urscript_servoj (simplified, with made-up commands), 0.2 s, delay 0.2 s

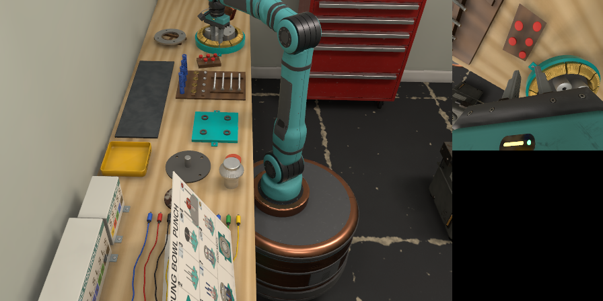R joints 42 -4 104 0 79 68, 478 -372 100, 0 -1 -100, 94 -34 1, 30. Camera -96 1352 1061, 22 -71 -67, -95 -30 1
servoj([0.7276, -0.0637, 1.8091, -0.0012, 1.3864, 1.1893])
rq_move(185)

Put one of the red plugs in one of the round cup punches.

servoj([0.6948, -0.0858, 1.8547, 0.0030, 1.3658, 1.2552])
